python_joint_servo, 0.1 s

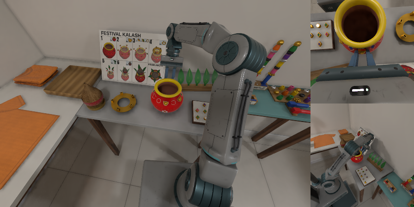R joints 15 38 41 76 -10 97 -149, 533 114 121, -44 6 -89, 9 100 2, 22. Torso joints 310. Base. Camera 0 155 557, 64 4 -77, 6 -100 0
arm.servo_j([0.256, 0.667, 0.717, 1.331, -0.181, 1.688, -2.608])
arm.gripper.move(0.022)
torso.move(0.310)
base.move(0.000, 0.000, 0.000)

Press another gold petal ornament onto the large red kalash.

arm.servo_j([0.261, 0.660, 0.719, 1.350, -0.178, 1.677, -2.608])
arm.gripper.move(0.021)
